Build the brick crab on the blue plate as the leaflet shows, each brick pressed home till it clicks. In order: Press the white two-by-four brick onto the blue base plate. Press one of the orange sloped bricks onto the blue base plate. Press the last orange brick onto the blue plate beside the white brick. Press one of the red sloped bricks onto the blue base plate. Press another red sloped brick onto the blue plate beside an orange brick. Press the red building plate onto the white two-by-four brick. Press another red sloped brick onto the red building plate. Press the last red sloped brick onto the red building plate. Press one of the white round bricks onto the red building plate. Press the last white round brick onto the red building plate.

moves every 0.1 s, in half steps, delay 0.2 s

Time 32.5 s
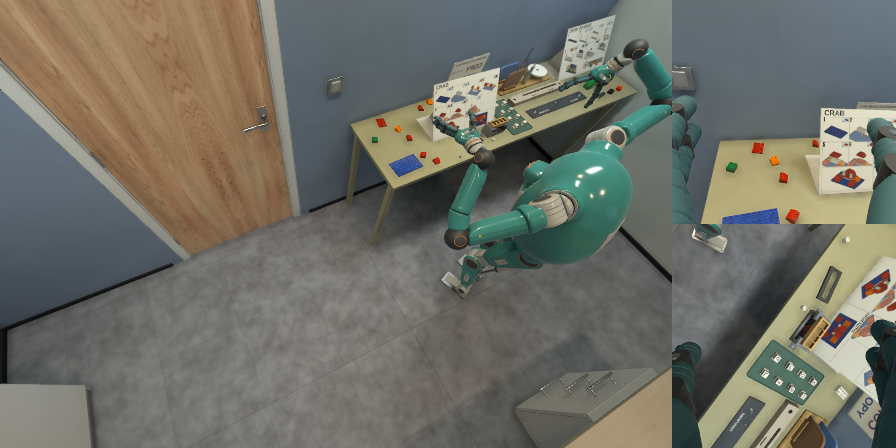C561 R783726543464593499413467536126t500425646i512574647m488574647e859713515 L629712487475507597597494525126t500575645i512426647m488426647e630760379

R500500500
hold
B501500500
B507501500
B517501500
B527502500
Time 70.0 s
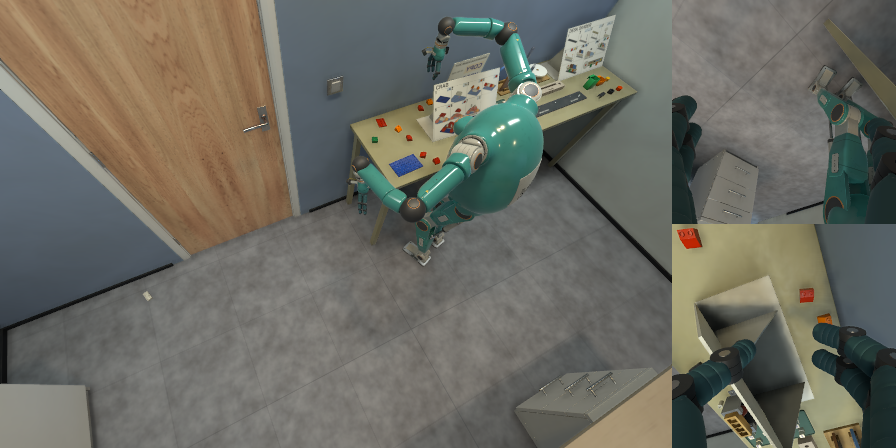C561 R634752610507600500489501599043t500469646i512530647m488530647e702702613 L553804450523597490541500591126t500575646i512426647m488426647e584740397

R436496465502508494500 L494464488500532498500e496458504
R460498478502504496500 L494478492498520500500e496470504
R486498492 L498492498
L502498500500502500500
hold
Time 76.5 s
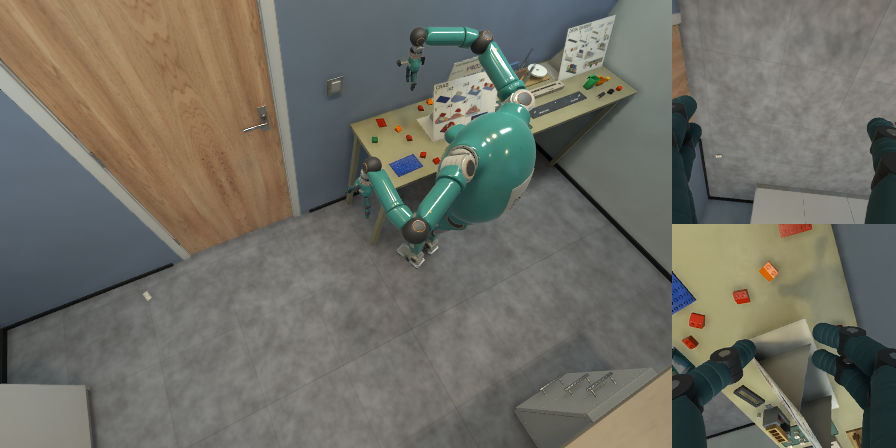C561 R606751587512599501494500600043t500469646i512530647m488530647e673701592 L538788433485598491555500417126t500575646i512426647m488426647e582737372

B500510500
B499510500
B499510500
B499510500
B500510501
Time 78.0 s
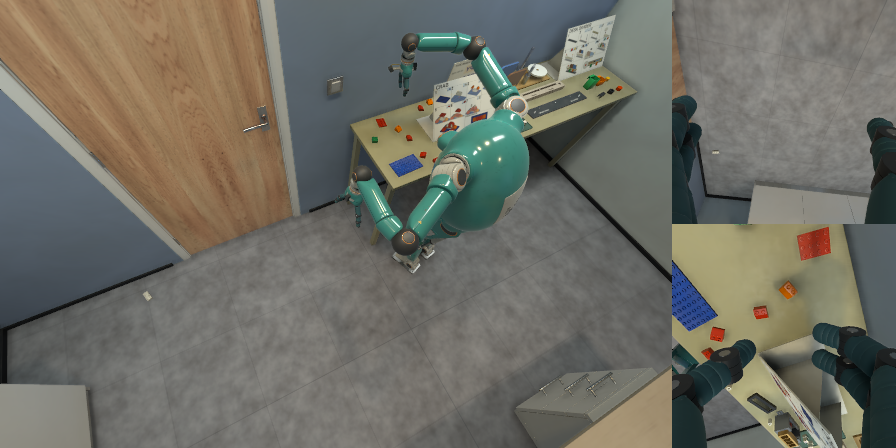C561 R597751576512599501494500600043t500469646i512530647m488530647e663701582 L529788422485598491555500417126t500575646i512426647m488426647e572737362

hold
hold
hold
hold
hold
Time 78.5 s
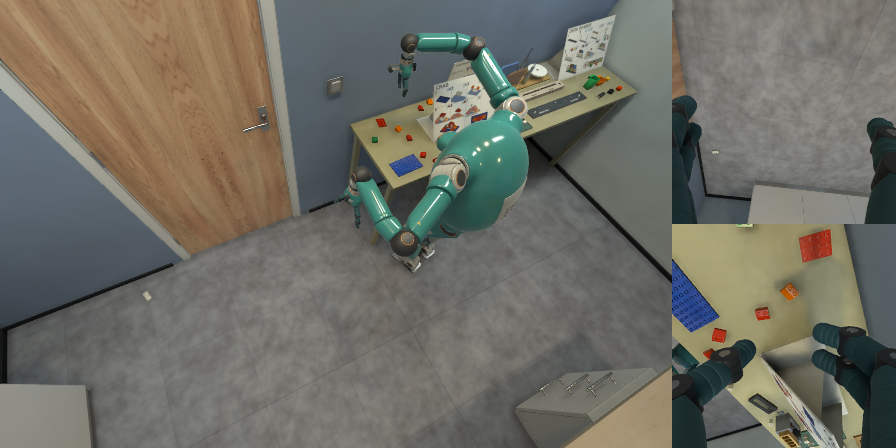C561 R596751576512599501494500600043t500469646i512530647m488530647e663701581 L528788422485598491555500417126t500575646i512426647m488426647e572737362

hold
hold
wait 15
B493501500
B479502500
B464503500
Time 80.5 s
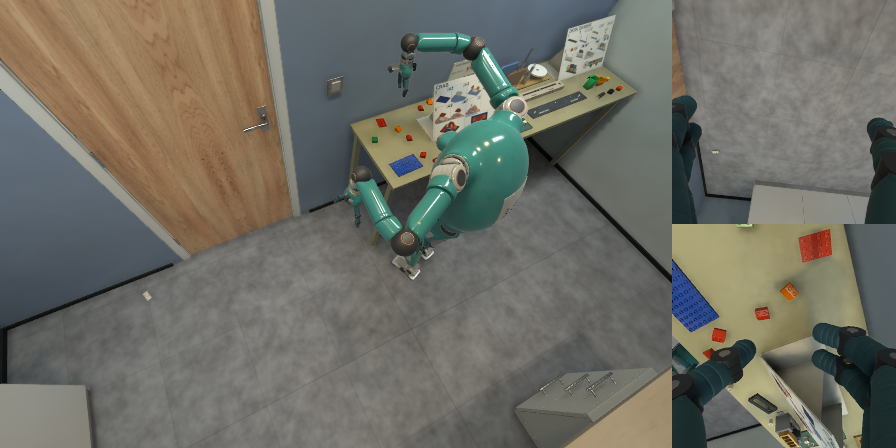C561 R596752576512599501494500600043t500469646i512530647m488530647e663701580 L528788422485598490555500417126t500575646i512426647m488426647e572737361

B453503500
B449503501
B454503501
B467503500
B484502500
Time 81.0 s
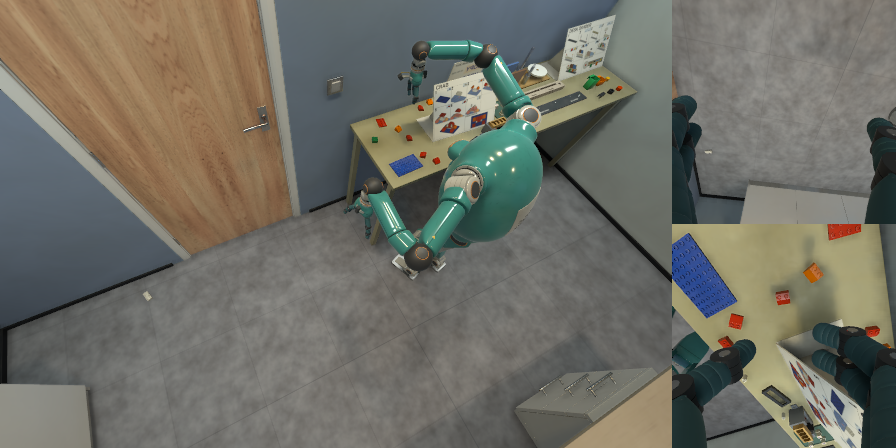C561 R610751558512599501494500600043t500469646i512530647m488530647e678701562 L542788404485598491555500417126t500575646i512426647m488426647e587737343

hold
B502502500
B502505500
B501509500
B500512500
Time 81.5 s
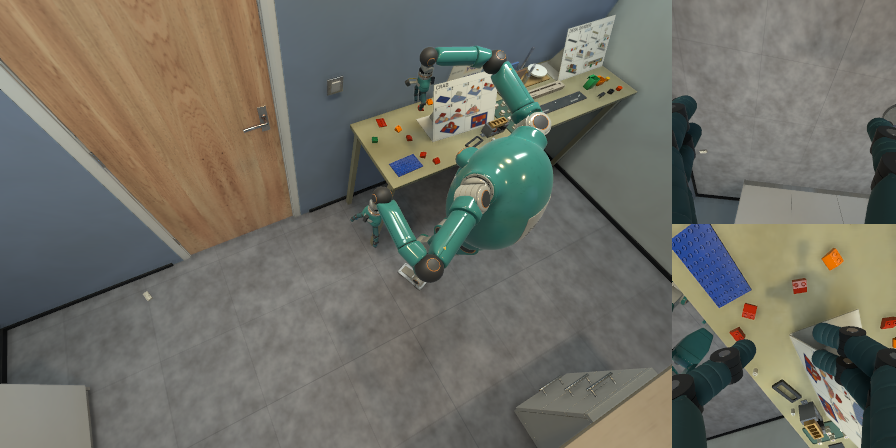C561 R613752554512599501494500600043t500469646i512530647m488530647e679701559 L545788400485598490555500417126t500575646i512426647m488426647e589737339

B500514500
B500516500
B500518500
B500521500
B501523501
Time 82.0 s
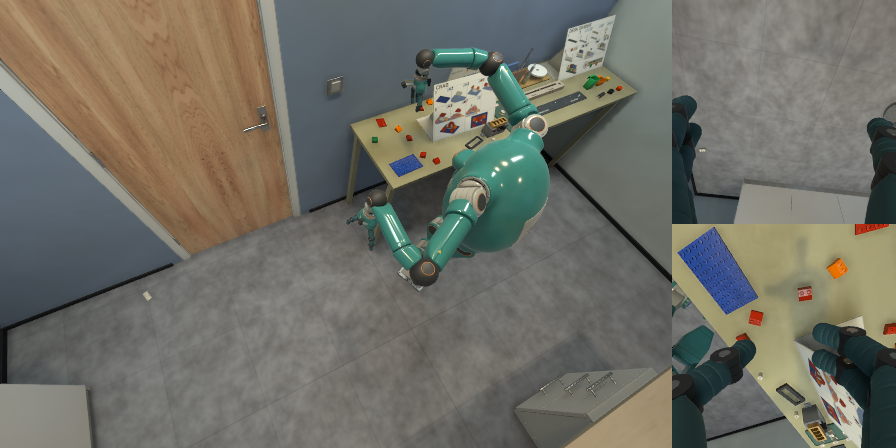C561 R607752549512599501494500600043t500469646i512530647m488530647e673701553 L540788395485598490555500417126t500575646i512426647m488426647e583737334

B501525501
B501527501
B501529500
B501531500
B501533500
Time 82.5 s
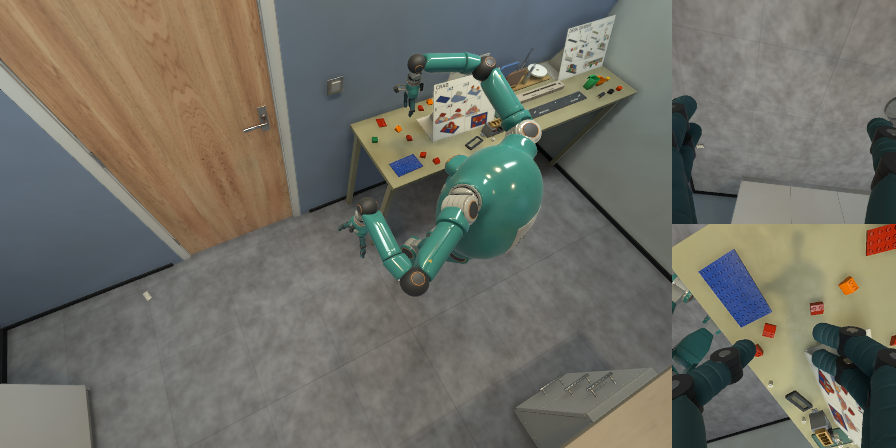C561 R597752540512599501493500600043t500469646i512530647m488530647e663701544 L530788385485598490556500417126t500575646i512426647m488426647e573737324

B501534501
B501535501
B501536501
B501538500
B501539500
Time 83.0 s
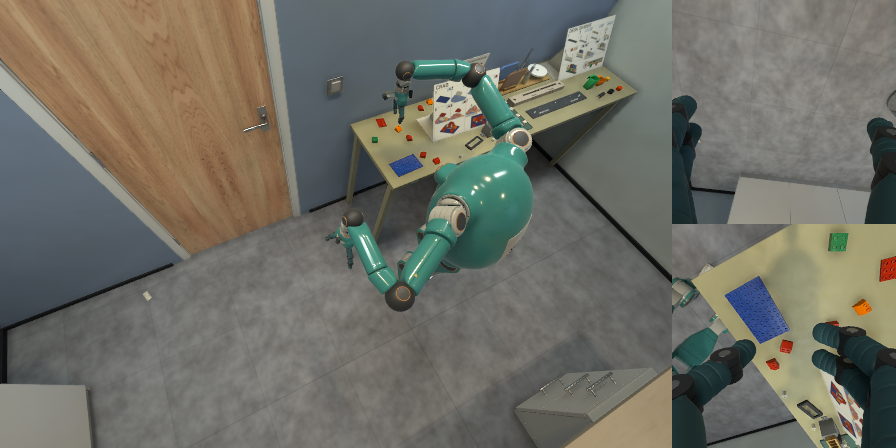C561 R583751527512599501493500600043t500469646i512530647m488530647e649701532 L516788373485598490556500417126t500575646i512426647m488426647e559737311

B501539501
B502539501
B502540501
B501540500
B501540501
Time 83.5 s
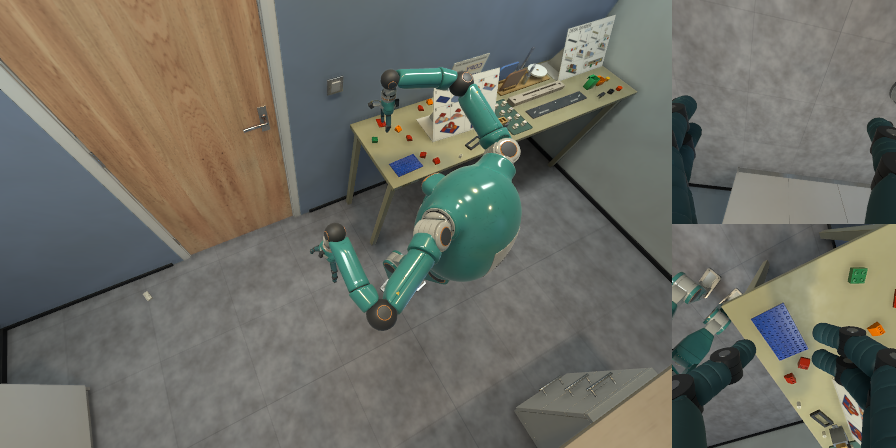C561 R567751513512599501493500600043t500469646i512530647m488530647e632701517 L501788358485598490556500417126t500575646i512426647m488426647e543737297

B501540501
B501539501
B501539500
B502538500
B502537501
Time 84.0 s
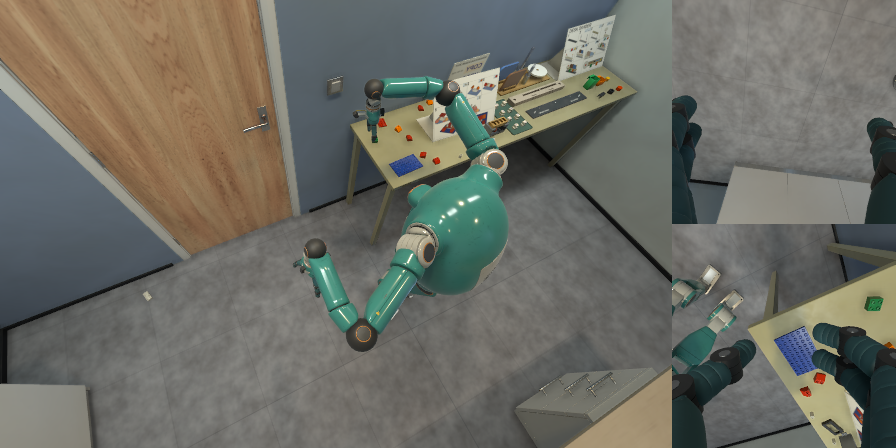C561 R551751498512599501493500600043t500469646i512530647m488530647e616701503 L485788344485598490556500417126t500575646i512426647m488426647e527737282

B501536501
B501535500
B501533500
B501532501
B501530501
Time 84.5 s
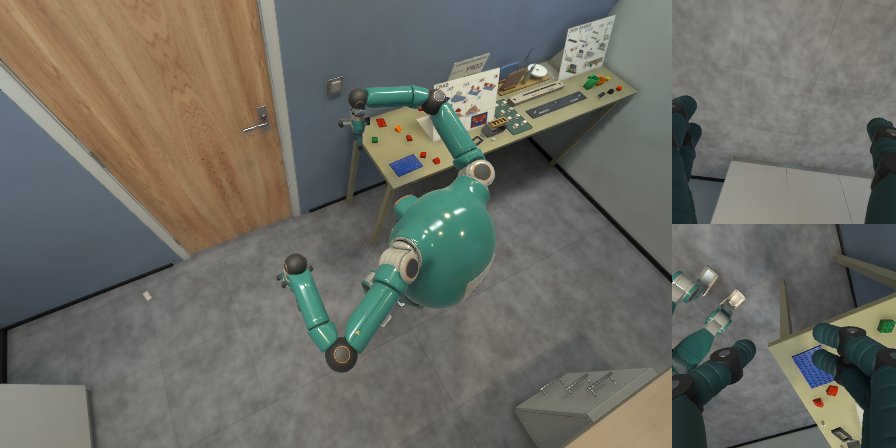C561 R536751485512599501493500600043t500469646i512530647m488530647e601701490 L470788330485598490556500417126t500575646i512426647m488426647e513737269

B501528500
B501527500
B501525501
B501522501
B500519500
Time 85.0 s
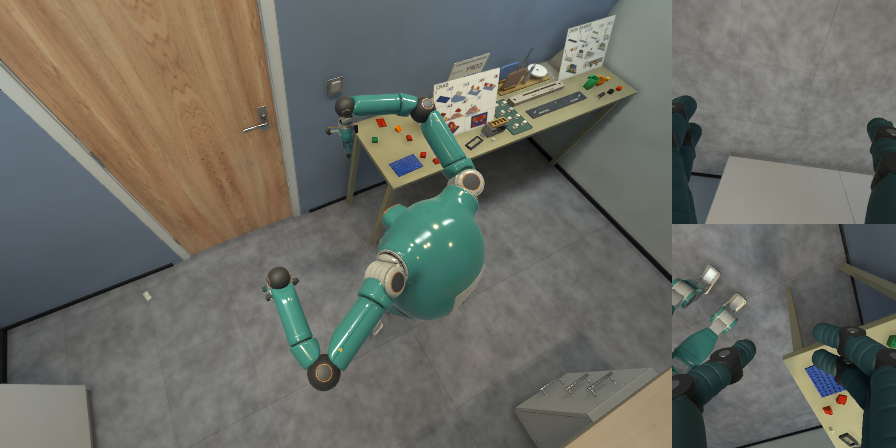C561 R525751475512599501493500600043t500469646i512530647m488530647e592701482 L459788320485598490556500417126t500575646i512426647m488426647e504737261

B500517500
B500515500
B501513500
B501510500
B500507500
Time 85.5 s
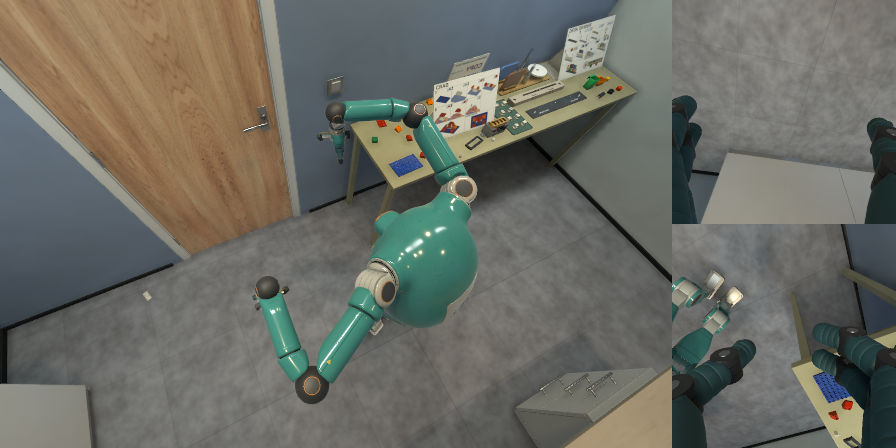C561 R517751468512599501492500600043t500469646i512530647m488530647e583701474 L451788313485598490557500418126t500575646i512426647m488426647e496737253

B500504500
hold
hold
hold
R540508520500502514500 Lt500492500i500508500m500508500
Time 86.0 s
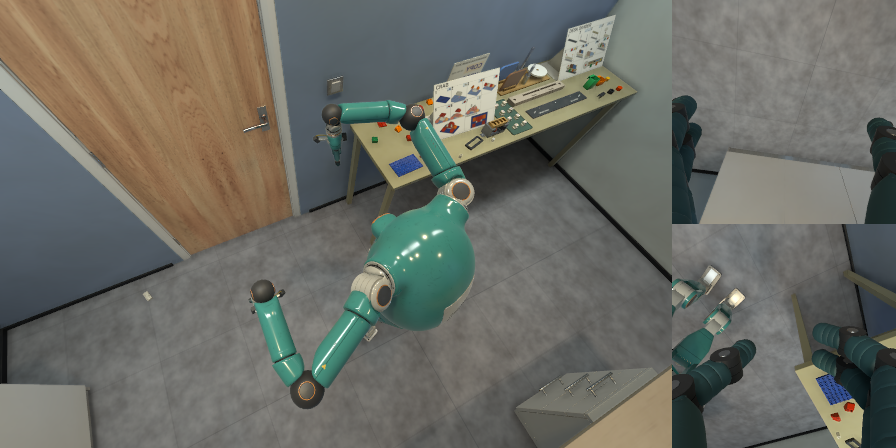C561 R515751466512599501492500600043t500469646i512530647m488530647e582701472 L449788311485598490557500418126t500575646i512426647m488426647e494737251

R582516537500504528500 Lt500488500i500512500m500512500
R604518545500506532500
R602518545498506532500 Lt500491499i500510499m500510499
R596520543498506532500e662512515 Lt500493499i500510499m500510499
R594520541498506532500 Lt500494500i500511500m500511500
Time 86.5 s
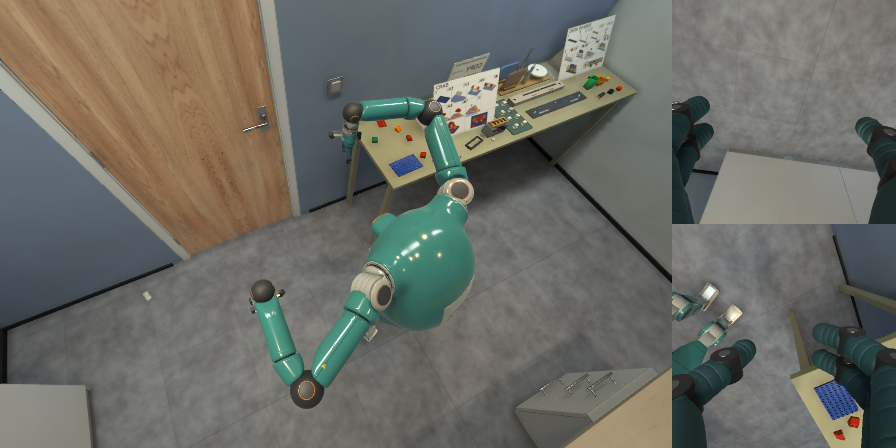C561 R531755474493600502496498600043t500469646i512530647m488530647e613703483 L450788311485598490556500417109t500564646i512438647m488438647e494737251

R596520541498506532500 Lt500494500i500512500m500512500
R598520545500506532500 Lt500493500i500512500m500512500
R598520545500506532500 Lt500493500i500512500m500512500
R598520543498506532500 Lt500492500i500512500m500512500
R598520543498506532500 Lt500492500i500512500m500512500
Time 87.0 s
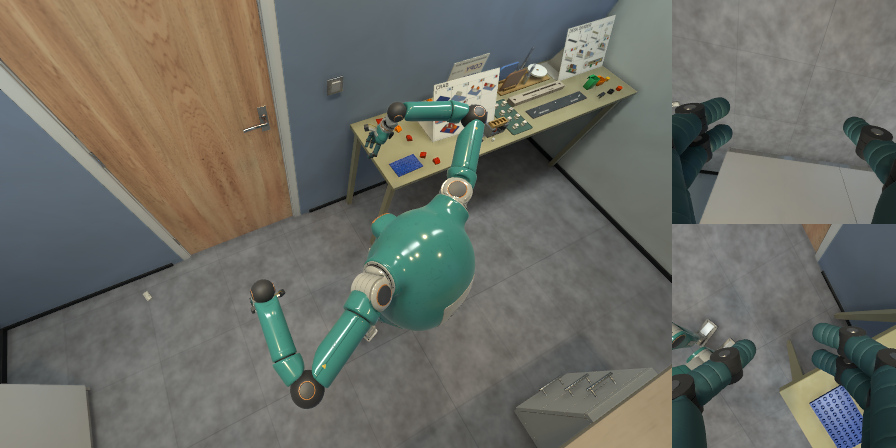C561 R556760486463593503503498600043t500469646i512530647m488530647e656706476 L449788311485598490557500417082t500554646i512455647m488455647e494737251

R596520543500506532500 Lt500491500i500512500m500512500
R594520543500506532500 Lt500491500i500505500m500505500
R588520541500506530500e559494429 Lt500491500i500505500m500505500
R556512528500504518500 Lt500488500
Lt500497499i500503499m500503499
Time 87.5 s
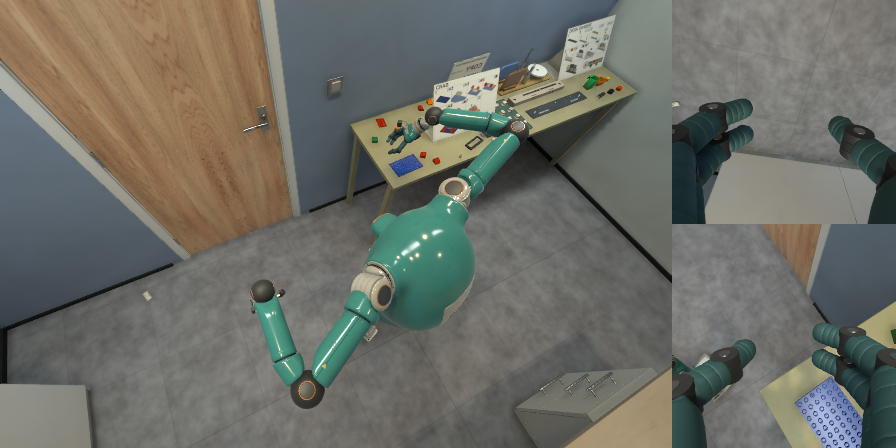C561 R582765498438578506509500600043t500469646i512530647m488530647e681703454 L449788311486598490557500417055t500541646i512469647m488469647e494737251

R500502500500498500500 Lt500488498i500511498m500511498
Lt500498500i500501500m500501500
Lt500489498i500506499m500506499
Lt500500501i500495501m500495501
hold
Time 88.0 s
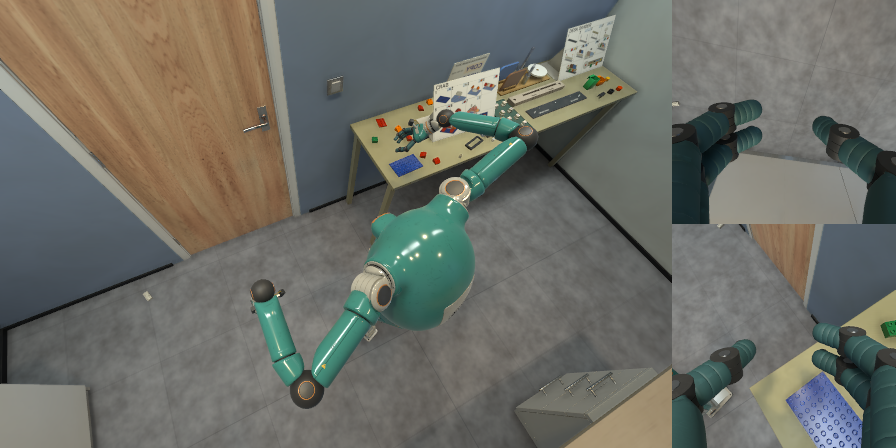C561 R586766501433574506510500600043t500469646i512530647m488530647e682703452 L449788311486598490557500418037t500530645i512475646m488475646e494737251

L502502502502496500500
L504506506506492498500
L506508510510490496500
L508510512512486496500
L510512514514480496500e506508498
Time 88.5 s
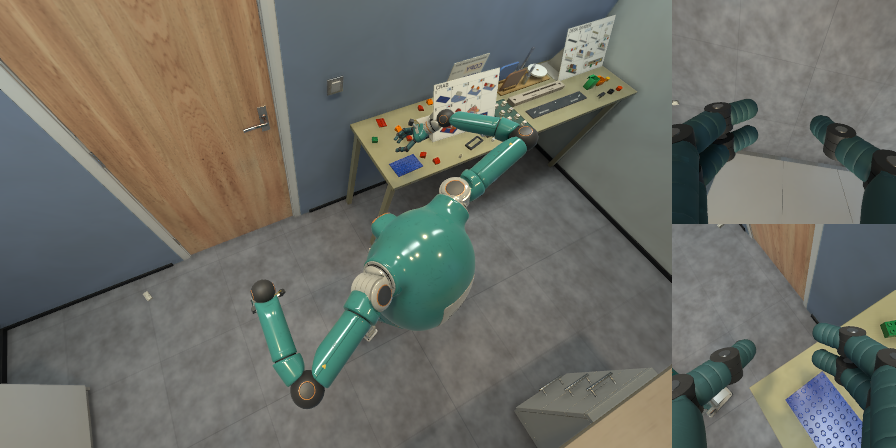C561 R586766501433574506510500600043t500469646i512530647m488530647e682703452 L450789312487599493560502420041t500529646i512472647m488472647e494738251

L512514518516476494500e506506498
L514516522518474492500e508514496
L516516524522470490500e512516494
L518516528524466488500e514516492
L520518532526460486500e514516494
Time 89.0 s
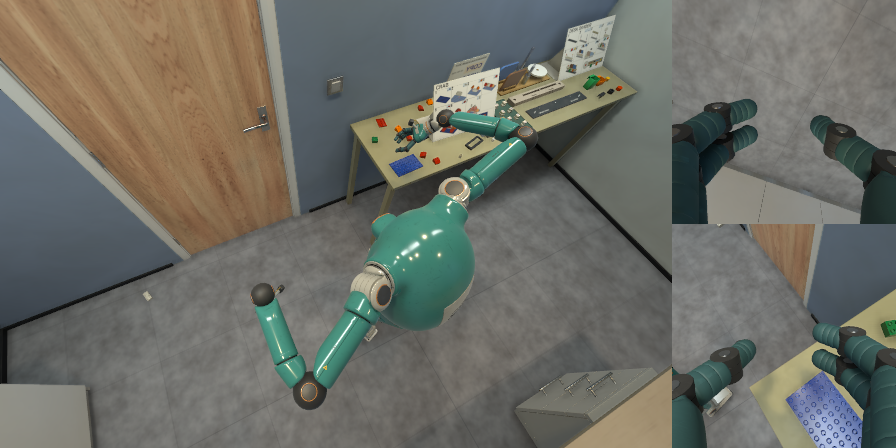C561 R586766501433574506510500600043t500469646i512530647m488530647e682704452 L453792317493600505575509435041t500529646i512472647m488472647e497741250

L520514536528456482500e516524494
L520514538530454478500e518528494
L518510540530450476500e518526494
L520506542530446472500e518526496
L520504546532444468500e520528496
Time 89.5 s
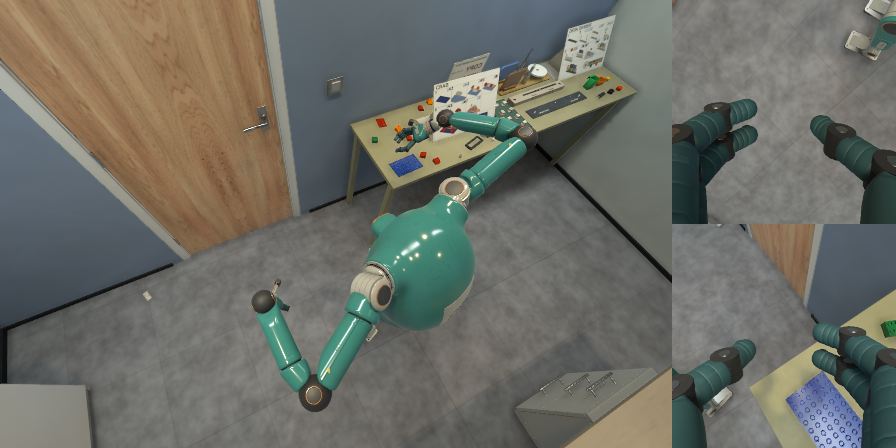C561 R586766501433574506510500600043t500469646i512530647m488530647e682704452 L459796327502596529596506472041t500529646i512471647m488472647e501747249

L516500548534440462500e522528496
L514496548534438456500e524532496
L512492546534436452500e524530498
L508486546534436448500e526532498
L504482544535436442500e528532498
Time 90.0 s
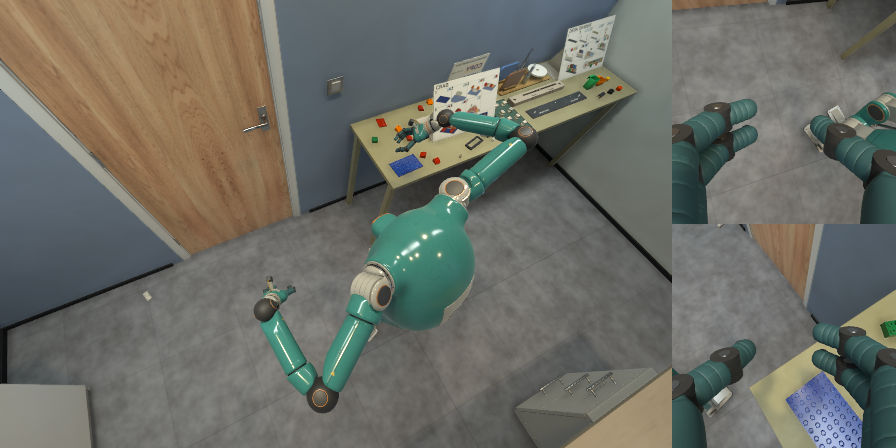C561 R586766500433574506510500600043t500469646i512530647m488530647e682703452 L463796340508580560593472524041t500529646i512471647m488471647e506755248

L498480542537436436500
L492478538537436430500
L488474534537438424500
L482474526539440420500
L476474520541440416500
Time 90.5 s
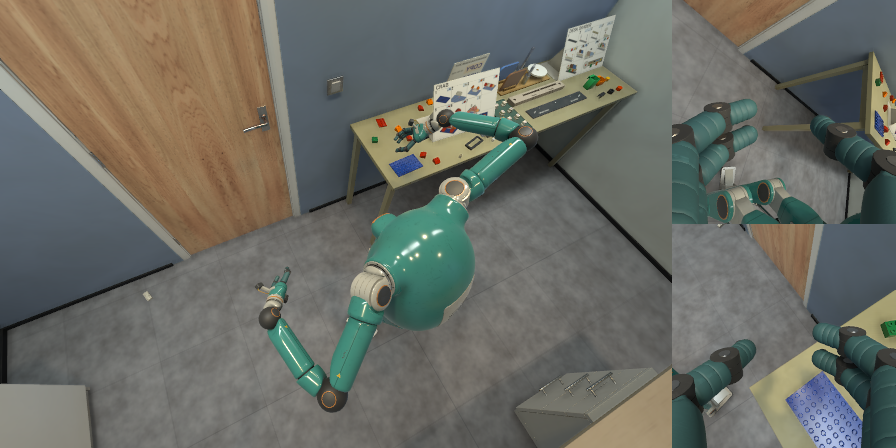C561 R586766500433574506510500600043t500469646i512530647m488530647e682704452 L462789352502550586534418547041t500529646i512471647m488471647e514765248

L470478514543444412500
L466480506545448410500
L462486500547450408500
L460492494551454406500e532536514
L458498488553456406500e534540518
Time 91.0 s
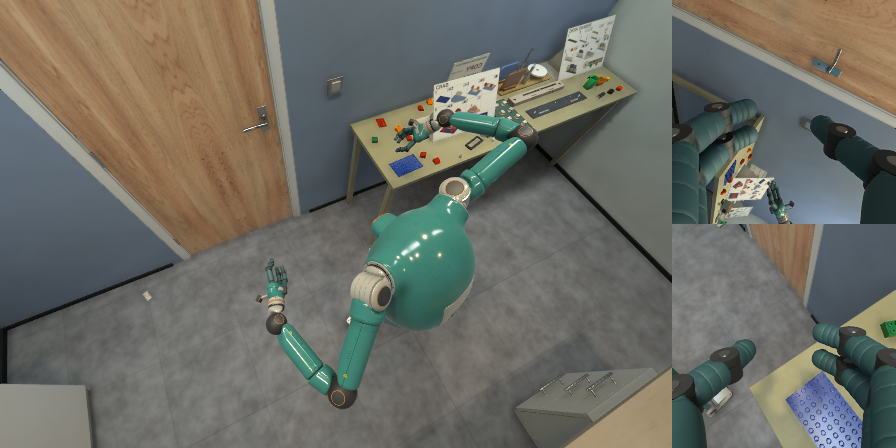C561 R586766500433574506510500600043t500469646i512530647m488530647e682704452 L454782355480518596445417504041t500529646i512471647m488471647e522773250

L458506482557458406500e536538518
L460514476559462405500e532532518
L462524472561464407500e532530518
L464530470563464409500e532530520
L468542470563466411500e532530520
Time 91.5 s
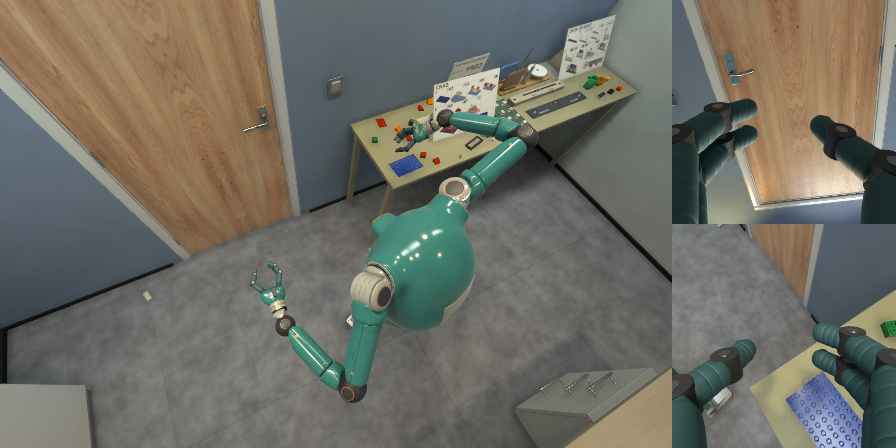C561 R586766500433574506510500600043t500469646i512530647m488530647e682703452 L442784350449498586414501449041t500529646i512471647m488471647e531782255

L474548470565468415500
L480554470567468419500
L486560472567468421500
L492566474565468423500
L500568478563468427500e526518520
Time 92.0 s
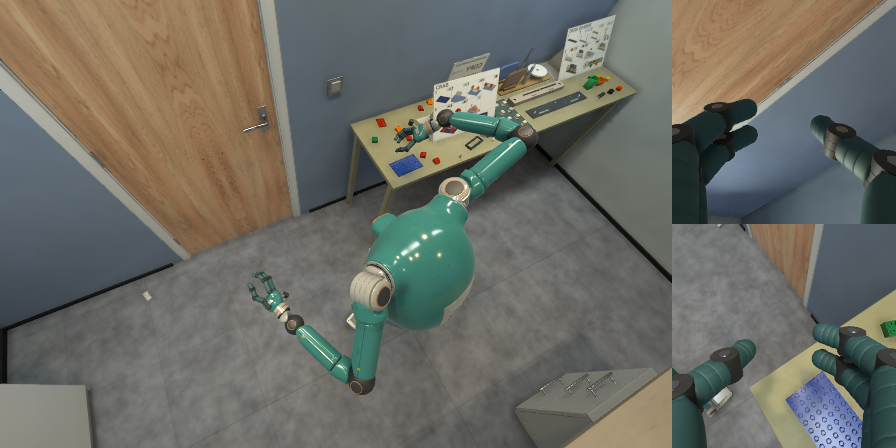C561 R586766500433574506510500600043t500469646i512530647m488530647e682704452 L434797341423502564468585459041t500529646i512471647m488471647e539790261

L506572482561468433500e524516520
L512572484559466437500e524518522
L518572488557468440500e524518524
L522570494555468442500e522516522
L524564498552468446500e518514522
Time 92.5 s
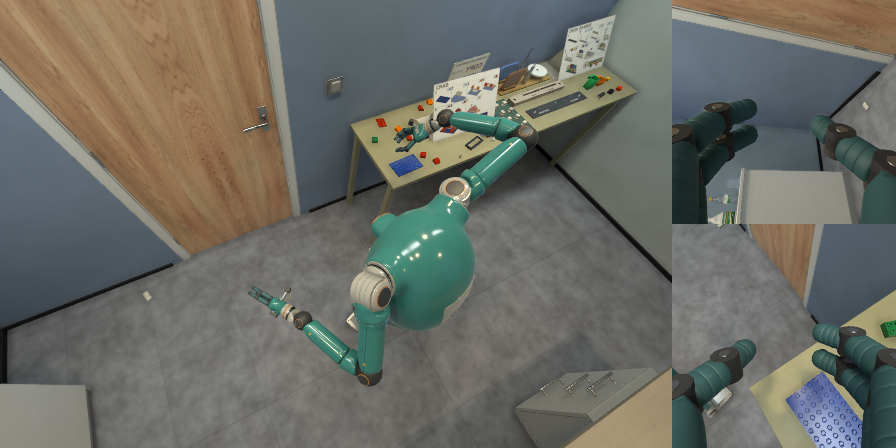C561 R586766501434574506510500600043t500469646i512530647m488530647e682704452 L435817334413522545532593516041t500529646i512471647m488471647e547795267

L528564500546470450500e518512518
L532560504544470454500e516510518
L532554506540472458500e516510518
L532548506536474462500e514508516
L532546508532476464500e512508514
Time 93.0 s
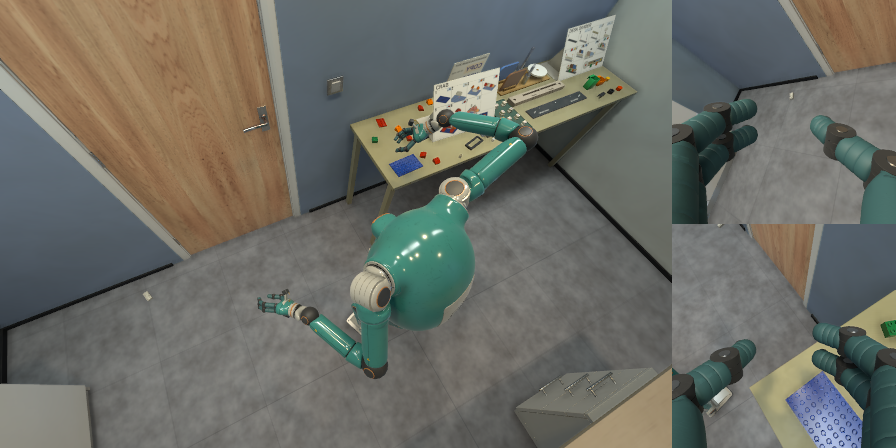C561 R586765500433574506510500600043t500469646i512530647m488530647e682703452 L443835334417544534555552566041t500529646i512471647m488471647e552798272

L530540510528478468500e512508516
L528534508524480472500e510506512
L526528508520482476500e508504510
L522524508518484480500e506504508
L518518508514488484500
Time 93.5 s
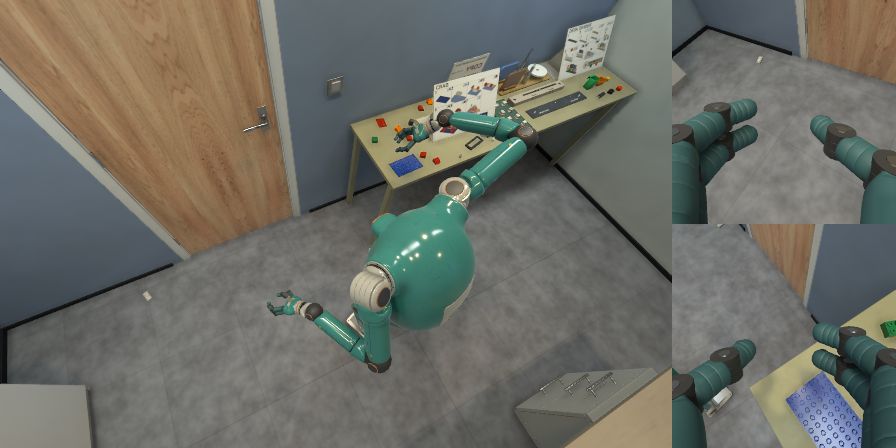C561 R586766501433574506510500600043t500469646i512530647m488530647e682704452 L451846336425558531548515586041t500529646i512471647m488471647e555800276

L514516504510492486500
L510508504508494490500
L506504502
hold
hold
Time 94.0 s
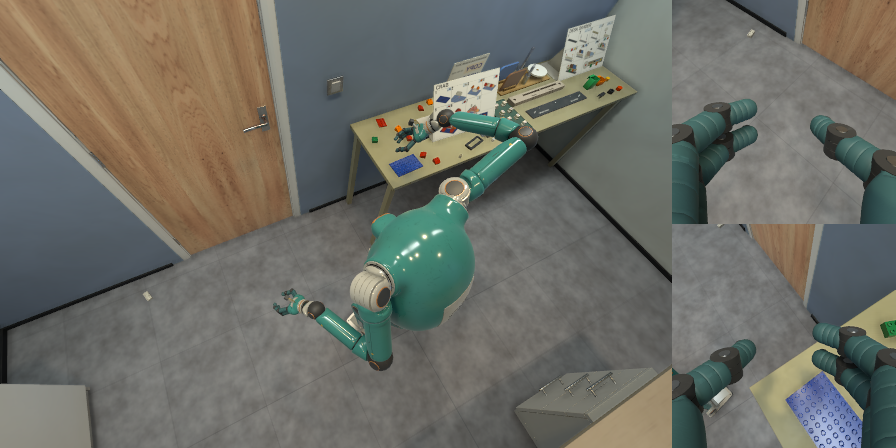C561 R586766500433574506510500600043t500469646i512530647m488530647e682704452 L455851338430564531540500591041t500529646i512471647m488471647e556801278

hold
B500500496
B500500484
B500500469
B500500454
B500500442
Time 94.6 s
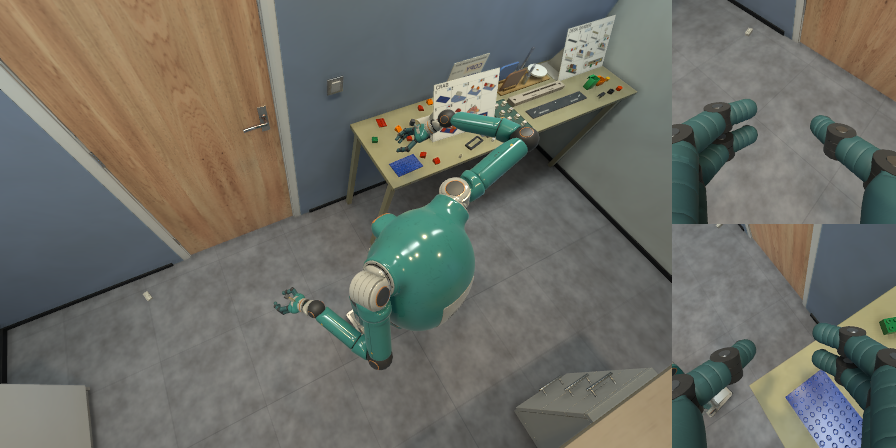C561 R591766500434574508513500599043t500469646i512530647m488530647e686704448 L455851342431564533543500590041t500529646i512471647m488471647e553801279

B500500434
B500500430
B500500430
B500500433
B500500440
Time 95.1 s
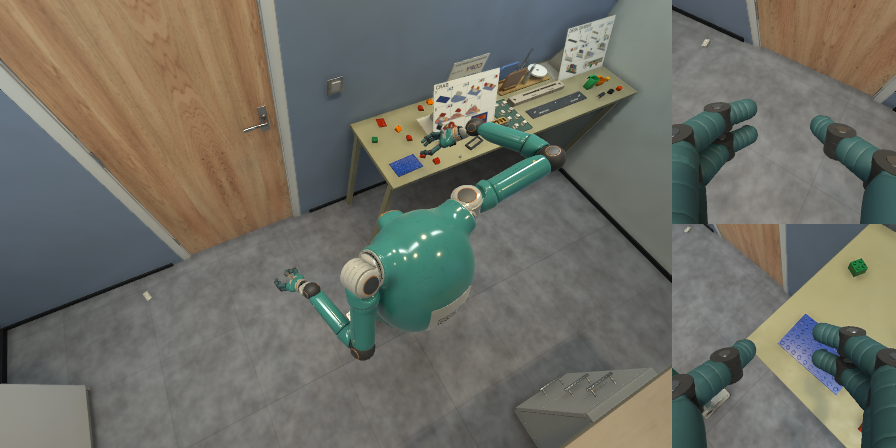C561 R624766495437574524535500594043t500469646i512530647m488530647e705704421 L455851372440564548563500578041t500529646i512471647m488471647e535801290

B500500450
B500500464
B500500479
hold
B500501500
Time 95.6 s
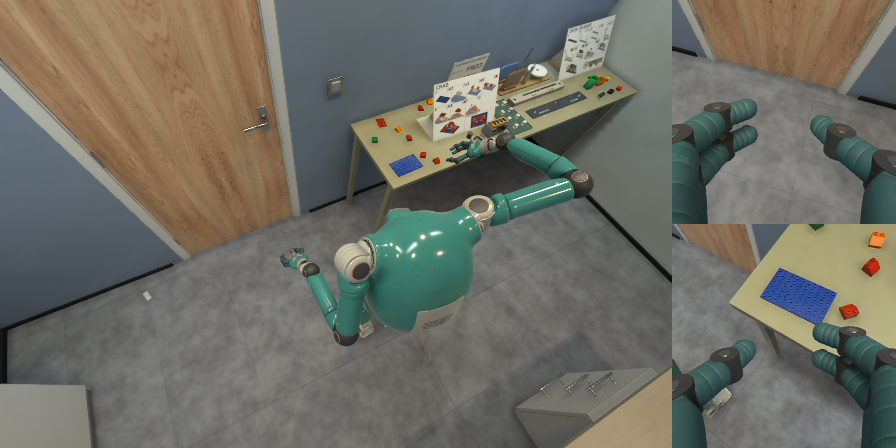C561 R649766486443574535552500585043t500469646i512530647m488530647e714704400 L460851397451564559576500564041t500529646i512471647m488471647e524801299

B501503501
R500500500 B501504500
L498502500 B501506500
B502507500
B503509500
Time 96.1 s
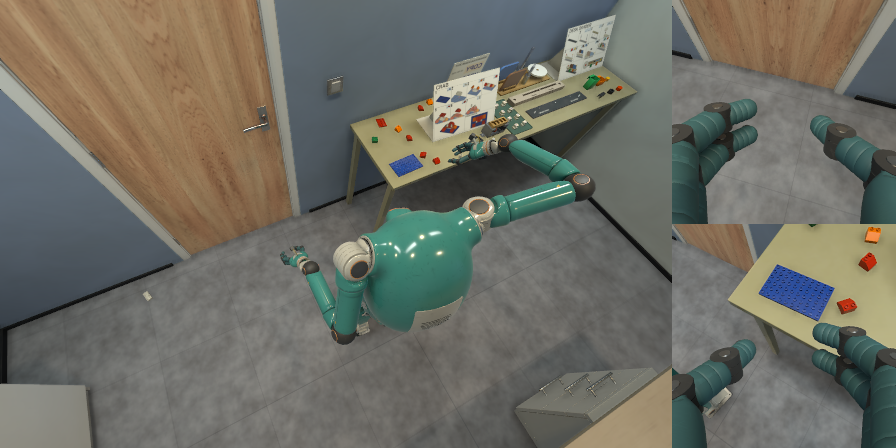C561 R648766485443574535553500585043t500469646i512530647m488530647e712704400 L459851397451564559577500564041t500529646i512471647m488471647e522801299

B503510500
B503512500
B503513500
B504514500
B505515500
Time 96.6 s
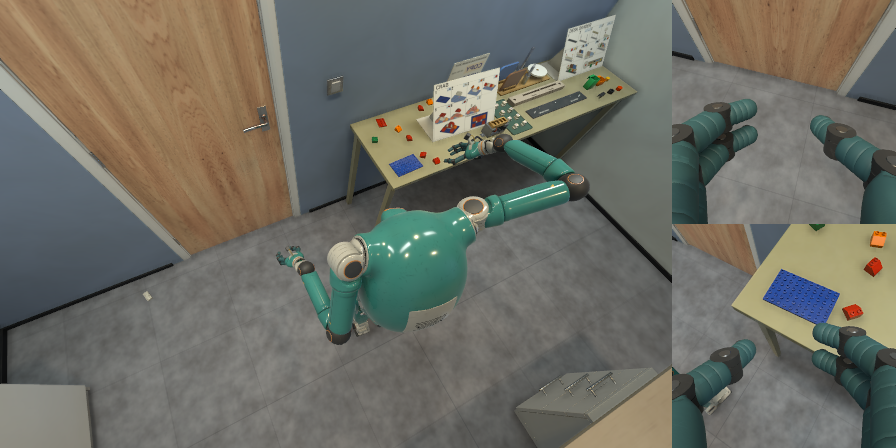C561 R643766485443574535553500585043t500469646i512530647m488530647e706704399 L453851397451564559577500564041t500529646i512471647m488471647e516801298

B505517500
B505519500
B505520500
B506521500
B506523500
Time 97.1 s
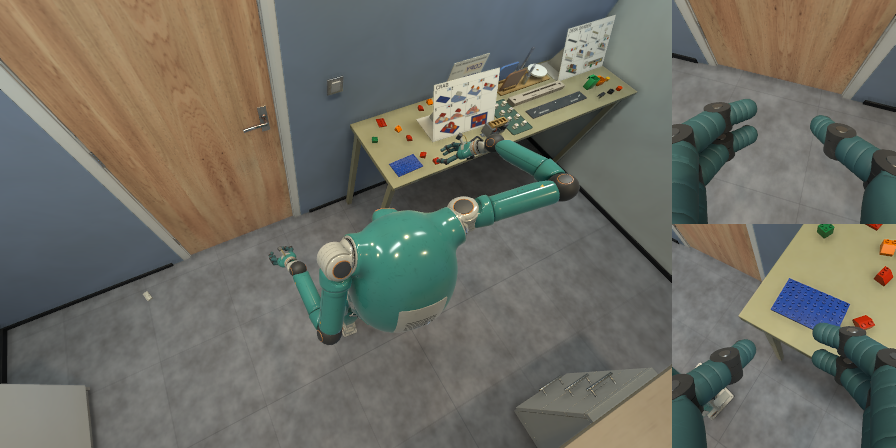C561 R633766485443574535553500585043t500469646i512530647m488530647e696704399 L443851396451564559577500564041t500529646i512471647m488471647e506801298

B507524501
B507525501
B507526500
B508527500
B508528500
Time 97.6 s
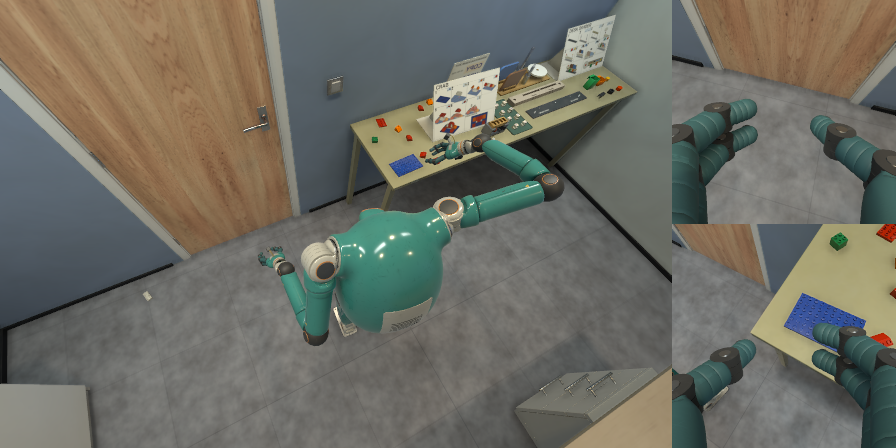C561 R619766484443574535552500585043t500469646i512530647m488530647e683704399 L430851396451564559577500564041t500529646i512471647m488471647e493801297

B508530500
B508531500
B509532501
B509532501
B509533500
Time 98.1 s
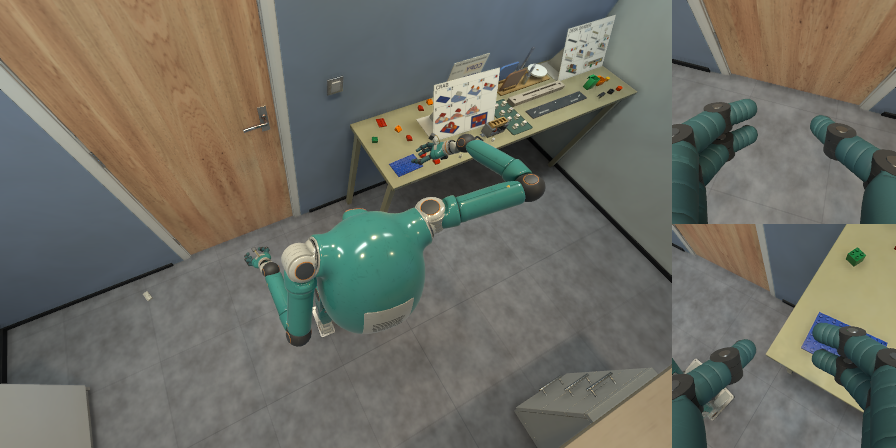C561 R603766483443574535552500585043t500469646i512530647m488530647e666704398 L413851395451564559577500564041t500529646i512471647m488471647e476801297

B510534500
B510535500
B510536500
B510537500
B510538501
